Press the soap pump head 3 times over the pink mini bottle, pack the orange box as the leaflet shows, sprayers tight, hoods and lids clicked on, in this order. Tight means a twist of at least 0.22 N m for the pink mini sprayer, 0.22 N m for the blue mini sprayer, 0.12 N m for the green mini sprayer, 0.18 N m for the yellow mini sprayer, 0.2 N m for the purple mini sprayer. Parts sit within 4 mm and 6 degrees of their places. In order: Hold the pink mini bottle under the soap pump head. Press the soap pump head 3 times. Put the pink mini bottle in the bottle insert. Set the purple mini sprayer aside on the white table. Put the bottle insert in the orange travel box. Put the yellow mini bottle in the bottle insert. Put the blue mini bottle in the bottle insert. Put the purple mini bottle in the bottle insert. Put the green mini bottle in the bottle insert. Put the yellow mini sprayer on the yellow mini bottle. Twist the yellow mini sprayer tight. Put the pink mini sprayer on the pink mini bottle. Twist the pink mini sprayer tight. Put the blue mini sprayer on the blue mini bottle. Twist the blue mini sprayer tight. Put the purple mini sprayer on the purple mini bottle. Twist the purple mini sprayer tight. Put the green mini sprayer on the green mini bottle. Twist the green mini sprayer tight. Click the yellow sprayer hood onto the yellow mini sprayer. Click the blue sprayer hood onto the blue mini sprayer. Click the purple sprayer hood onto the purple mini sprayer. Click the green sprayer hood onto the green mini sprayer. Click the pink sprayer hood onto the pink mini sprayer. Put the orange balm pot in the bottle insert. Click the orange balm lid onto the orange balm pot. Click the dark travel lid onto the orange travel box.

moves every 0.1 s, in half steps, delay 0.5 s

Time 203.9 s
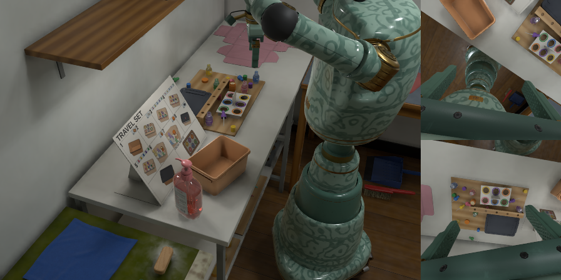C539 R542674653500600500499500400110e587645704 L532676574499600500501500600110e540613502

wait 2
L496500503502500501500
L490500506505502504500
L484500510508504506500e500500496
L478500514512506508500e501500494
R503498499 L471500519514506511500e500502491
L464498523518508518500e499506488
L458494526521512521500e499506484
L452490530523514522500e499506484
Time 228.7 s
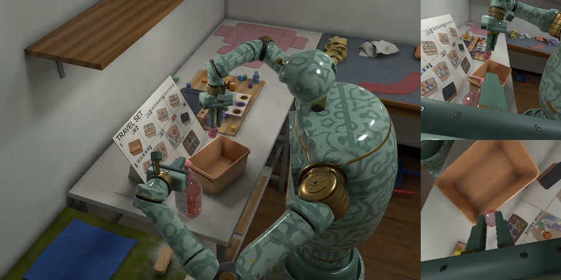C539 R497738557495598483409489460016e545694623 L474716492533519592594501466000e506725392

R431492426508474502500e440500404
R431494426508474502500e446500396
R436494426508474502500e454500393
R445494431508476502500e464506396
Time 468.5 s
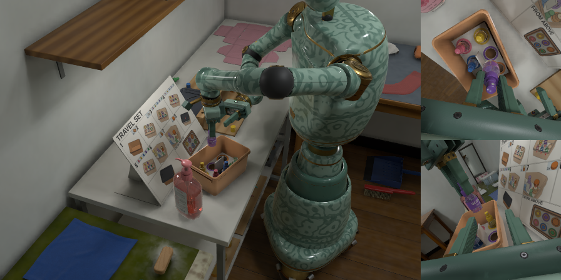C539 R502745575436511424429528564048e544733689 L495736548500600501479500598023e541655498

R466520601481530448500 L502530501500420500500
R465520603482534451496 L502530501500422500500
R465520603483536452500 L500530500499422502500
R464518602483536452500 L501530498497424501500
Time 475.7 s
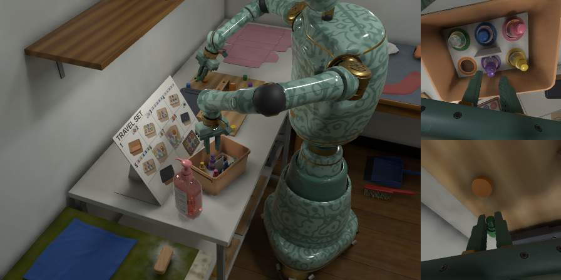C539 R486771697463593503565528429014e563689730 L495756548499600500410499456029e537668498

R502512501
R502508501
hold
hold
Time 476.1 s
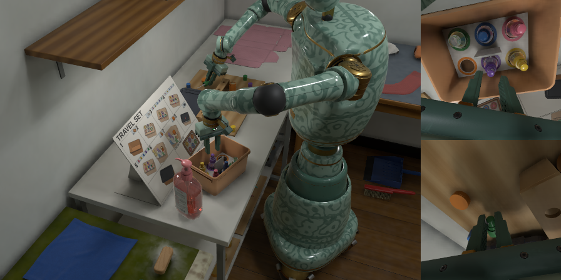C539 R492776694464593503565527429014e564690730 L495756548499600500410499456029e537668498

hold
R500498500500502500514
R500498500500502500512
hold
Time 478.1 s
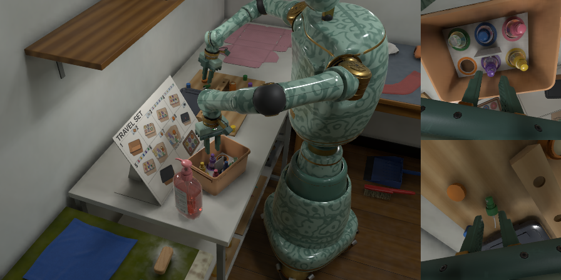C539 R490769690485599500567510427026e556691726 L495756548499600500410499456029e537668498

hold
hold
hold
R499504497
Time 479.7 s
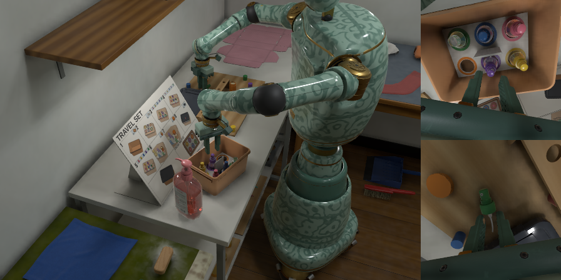C539 R485779686498600498567500426020e547698719 L495756548499600500410499456029e537668498

hold
hold
hold
hold
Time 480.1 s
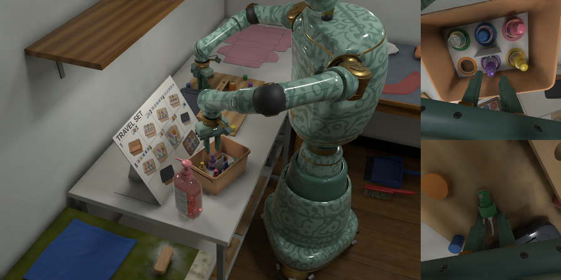C539 R485780686498600498567500426020e547699719 L495756548499600500410499456029e537668498

hold
R501488498500498500500 L504496500500490500500
R501476498499496502500 L506492501500478500503
R500460491496488505500 L511488501500460500500
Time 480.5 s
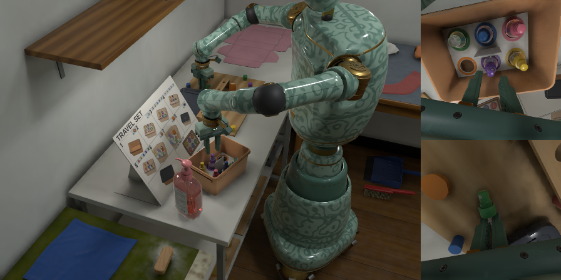C539 R485780687498600498567500426006e547699719 L495756548499600500410499456029e537668498

R501450480492476507500 L515484501500442500500
R500448458489460514500 L520478501500428500500
R500454436485448522500 L521476499498418499504
R501466411485440526500 L522474500498414499500
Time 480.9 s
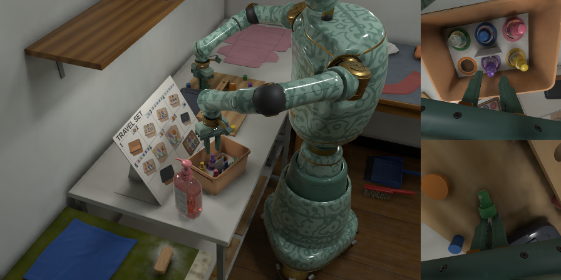C539 R485780686498600498568500427006e547698719 L496756548499600500411499454029e537668498

R502476394485436531500 L522474500500412500500
R503482388486436533500 L522476500500412500500e510490489
R504482386489436537500 L522476500498412499503
R504482386491438540500e484518483 L522476500498414499500
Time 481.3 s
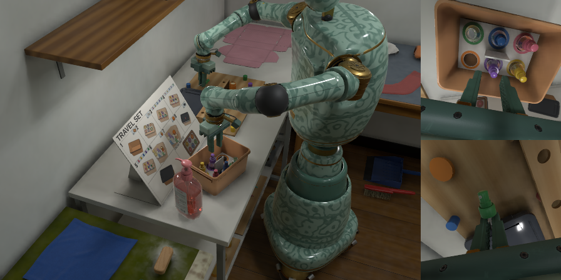C539 R485770681492599492580502440006e550695722 L499753548499600500437500422032e539667495

R502482385492440543500 L521476502500414500500
R503480384495442547500 L524476501500412500500
R507480385498444550500 L524476501498412499504
R512480388499446553500 L521474502498412499500
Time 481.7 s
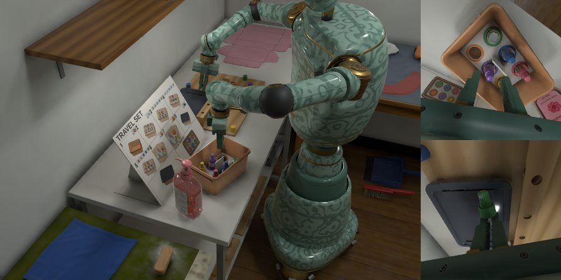C539 R485764657477593472597520488006e549697721 L504747548499600500507500400039e542664492

R518482391500448555500 L521474502500412500500
R527482393503450557500 L522476500500412500500
R536480395504454560500 L522478500498414499500e509494491
R541480398505458563500 L521478502498422499500
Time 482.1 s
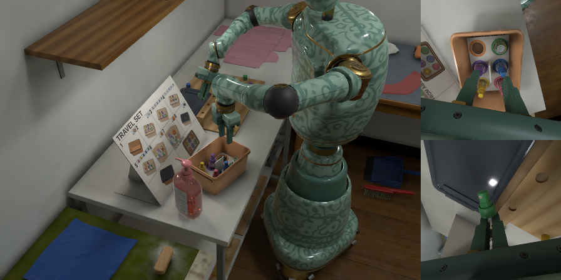C539 R485760635466584458585547524006e545702717 L508742548499600500560501420039e544664489

R545482399507462563500 L517480502498434499500
R545482398509466564500 L513486500500452500500
R544480397510468567500 L509492500500470500500
R545480399511472568500
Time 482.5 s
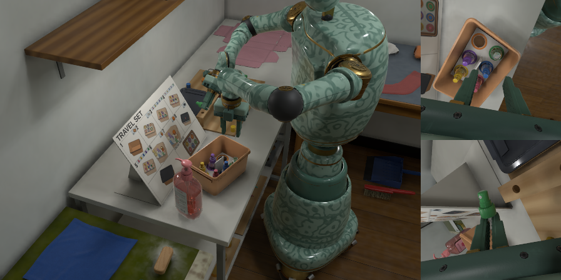C539 R489756611455569443544573553006e541711709 L513737548499600500597501475043e547664486

R545480402513476569500 L502500501501498498500
R545482402514480571500
R546482400514482571500e495534413 L500500500500500500500
R544488406514486567500e495524415 L500498500
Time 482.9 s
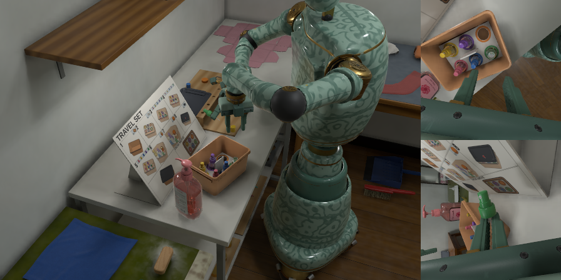C539 R498752588446549431490577563006e540723698 L516733548500600500597500524043e548664484

R538494416513490564500
R531504437511494554500
R523514458509496540500
R511520477506498525500
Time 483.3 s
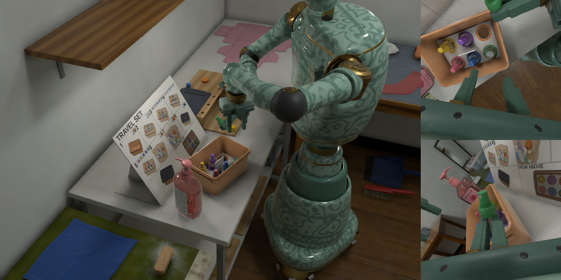C539 R507748566440526424442551564006e540734681 L517732548501600500595500530043e548664484

R504518491503498512500
R502512501
hold
R500500500
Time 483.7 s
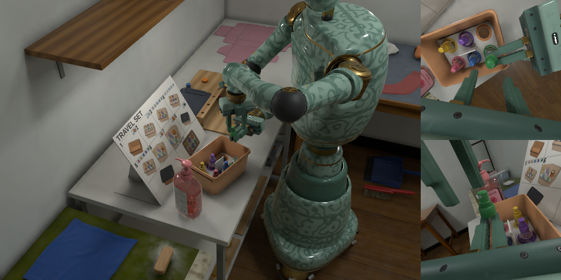C539 R516746548439505421422511561006e540739664 L517732548500600500595500530043e548664484

hold
hold
hold
L502504501
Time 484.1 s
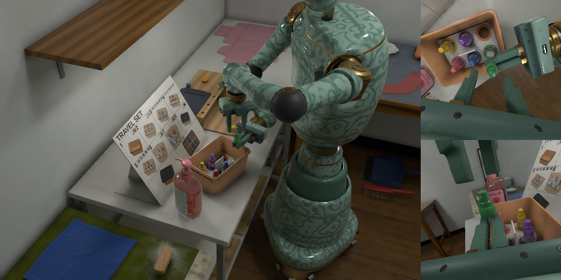C539 R517750545440500420420500560006e541740660 L517732548500600500595500530043e548664484

L504510500499500502500
L504520500498500504500
L504528502498500504500
L504536502
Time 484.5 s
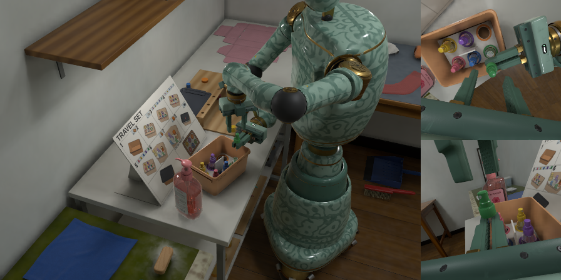C539 R517750545440500420420500560006e541740660 L517732548500600500595500530043e548664484

L502538501499500502500
L501532498
L502524501
L502516501
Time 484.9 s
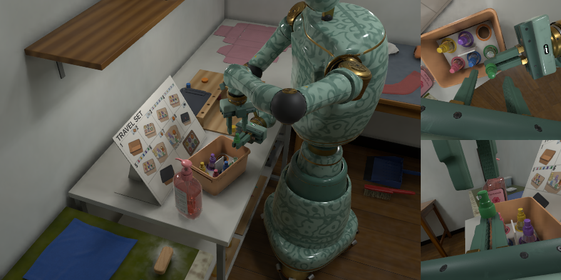C539 R517750545440500420420500560006e541740660 L517736548499600499595501530043e548666484

L502510501
hold
hold
L500498500502500501460
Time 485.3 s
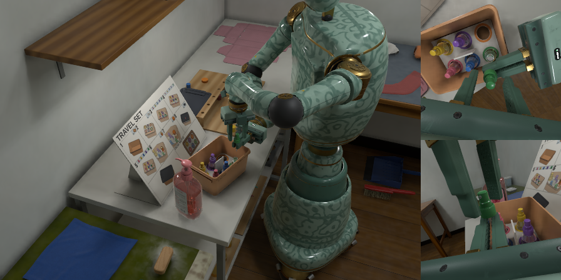C539 R517750545440500420420500560006e541740660 L518743548498600498595502530043e547670485

L500498500502500501460
L500500500500500500460
L502500501500500500490
L502498501500500500490
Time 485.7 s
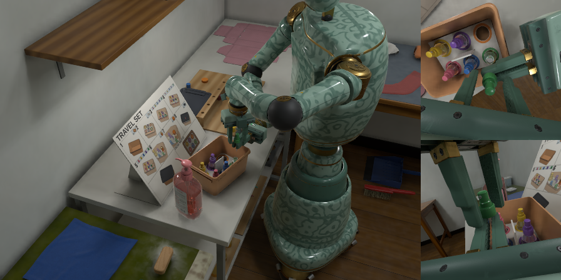C539 R517750545440500420420500560006e541740660 L518745549498600498595502530043e546671485

L502498501500500500490
hold
hold
hold
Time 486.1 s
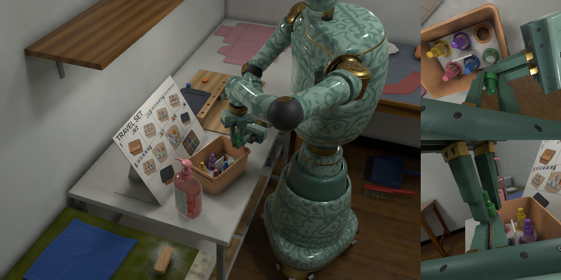C539 R517750545440500420420500560006e541740660 L518745548498600499595503530023e547671485

hold
R500500500500500500516
hold
hold
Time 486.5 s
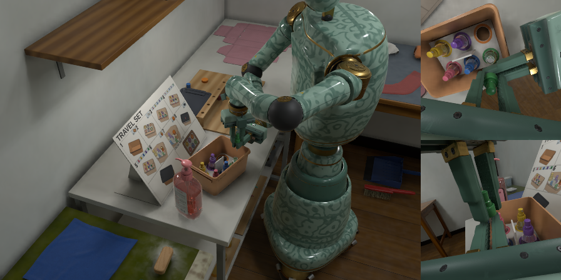C539 R517750545440500420420500560006e541740660 L518745548497600499595503530023e547671485

hold
R503498504
R507498508
R513500515500502500509
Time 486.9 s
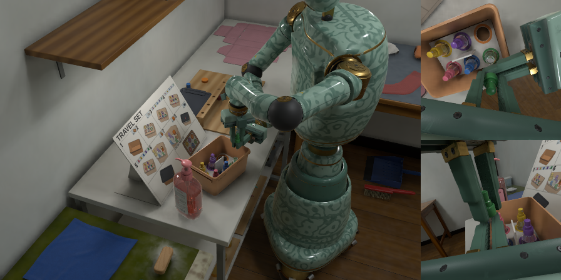C539 R517750545440500420420500560006e541740660 L518745549497600499595503530023e547671485

R521500526
R528498538500500500512 L500504500
R535498548 L500510500
R529498541e525510541 L500510500501500498500
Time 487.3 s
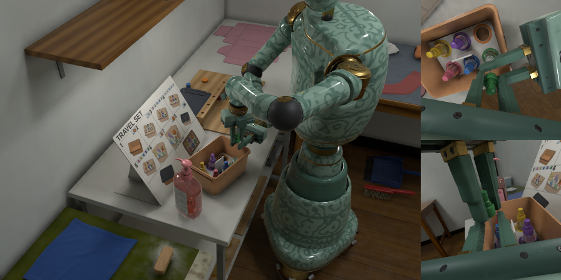C539 R517750545440500420420500560022e541740661 L518745549498600499595503530023e547671485

R515500519e548526525
R505498503e567536513
Re576536508
R502498501499500502500e578532505
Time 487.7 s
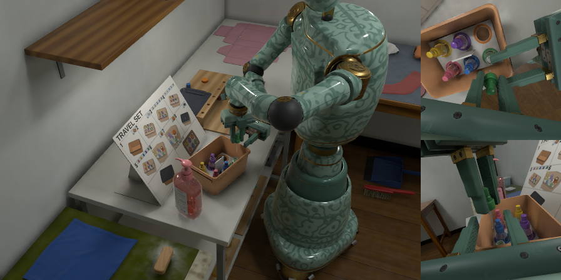C539 R522750551439500421421500561043e543741666 L518745548498600499595503530023e547671485

R499500502e579530498
Re579526494
R503500504500500500512e578522491 L500500500
R518498522e567510513 L500510500e496498505
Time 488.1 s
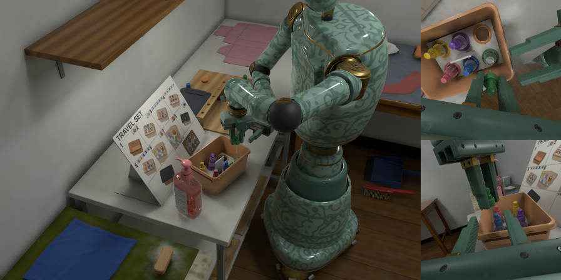C539 R526750556439500421421500561043e553746672 L517747548498600500595502530023e546672485

R535498546 L500520500499500497500
R540498555 L499522502
R536498549 L499518502501500498500
R527498535 L498510499
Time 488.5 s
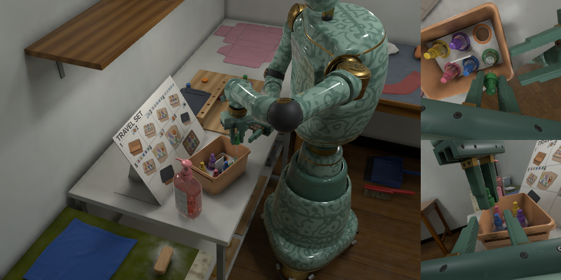C539 R525750556439500420420500561043e574753671 L517747548498600500595502530023e546672485

R518500522
R508500511
hold
hold
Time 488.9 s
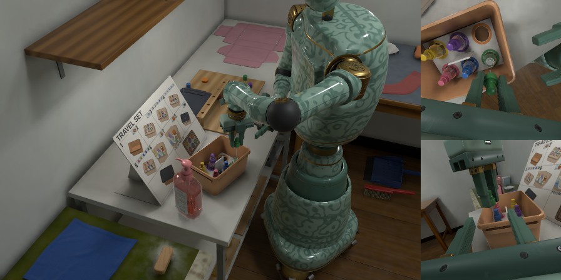C539 R532750565440501420420500560055e584752681 L517751549500600499595500530023e545674486

L502504501
L502508501
L499514502
L499520502
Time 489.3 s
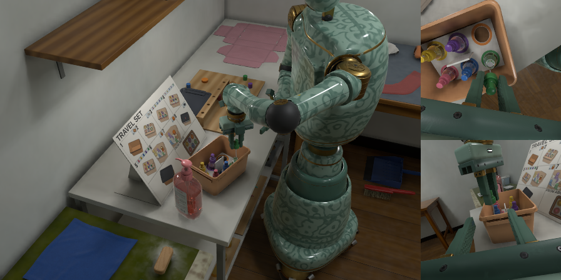C539 R536750569439500420420500561055e586751684 L517752548500600500595500530023e545674486

L500528500
L500534500
L500536500
L502536501
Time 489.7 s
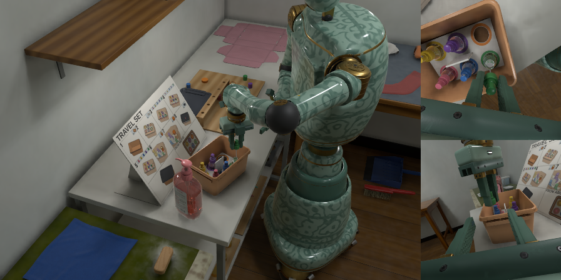C539 R536750569439500420420500561055e586751684 L517753548500600500595500530023e545675486

L502532501
L500530500
L500524500
L502520501
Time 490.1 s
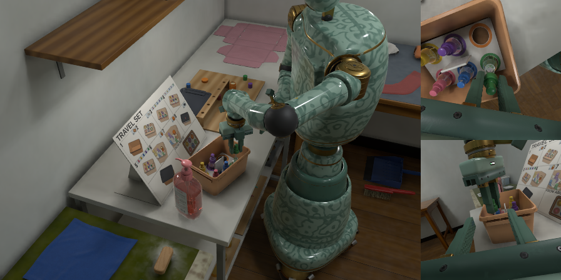C539 R536750569439500420420500561055e586751684 L517760549500600500595500530023e544680487

L500512500
L501514498500508500500
R500500500 L501514498501546498500
L501514498501586498500e491484509
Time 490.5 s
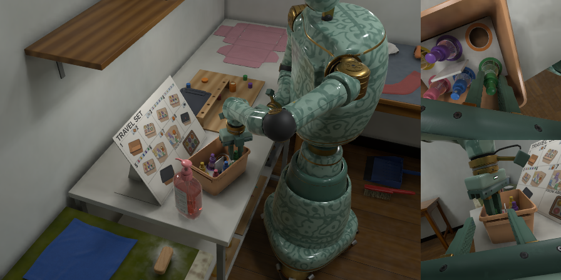C539 R536750569439500420420500561055e586751684 L517767549500600500595500530023e544684488

L501514498503604499500e489480513
L500514500503608499500e489480513
L500514500502610501500e489482514
L500514500502608501500e489480514
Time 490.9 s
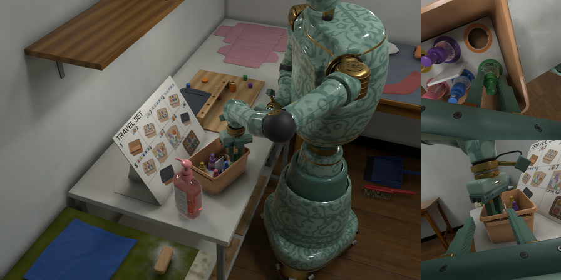C539 R536749569439500420420500561055e586751684 L517768549500600499596500528023e544684488

L500514500503608499500
L500514500503610499500
L500514500503610499500
L500514500504610500500e497502505
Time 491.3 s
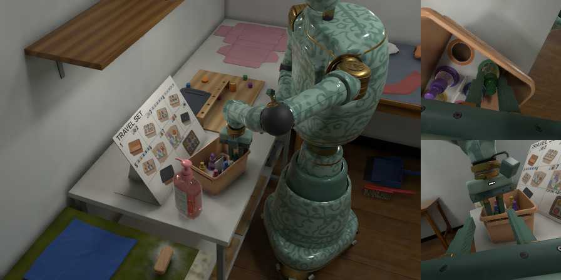C539 R536750569439500420420500561055e587751684 L517768549500600500586499449023e541677491

L499514502504610500500e499504502
L501514503504610500500e500512500
L501514503503608499500e497510501
L501514503503608499500e502516496
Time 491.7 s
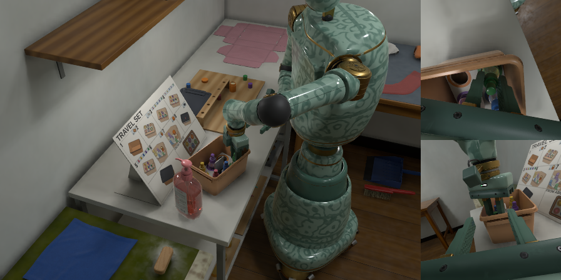C539 R536749569439500420420500561055e586751684 L517768549500600499532499405023e540673493

L501514503504610497500e501510498
L501514503505610498500e501512498
L504514502504610497500e498508499
L504514502504608497500e501512498
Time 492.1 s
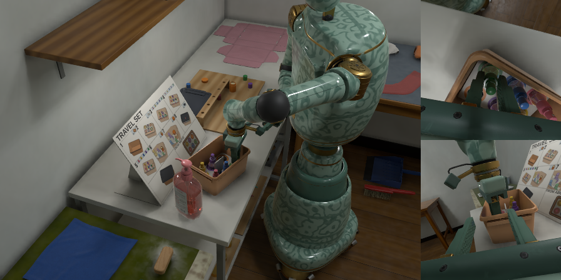C539 R536749569439500420420500561055e586751684 L517768548499600499444499417023e539672494

L504514502504608497500e500510500
L504514502504610497500e500514500
L504514502502610496500e496510503
L504514500502608496500e500512500
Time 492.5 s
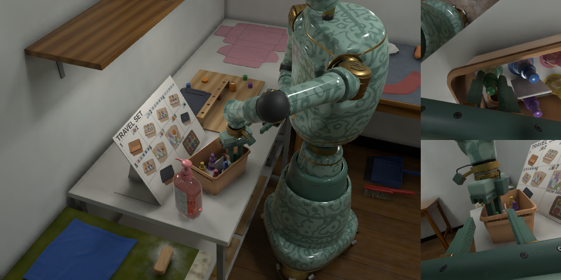C539 R536750569439500420420500561055e586751684 L516768548499600499401498484023e539672494

L504514500502608496500e499510502
L504514500502610496500e497512501
L505514498500610496500e496508505
L505514498500602496500
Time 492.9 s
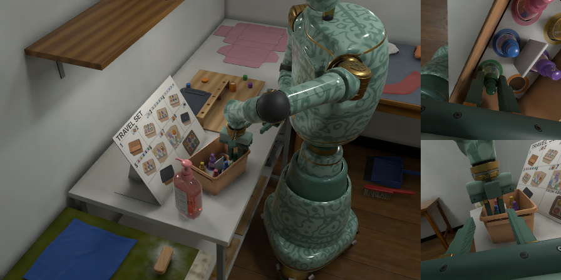C539 R536749569439500420420500561055e586751684 L516768549498600500421499561023e539672494

L505514498499562497500
L505514498499522497500
L506514496499504497500
hold
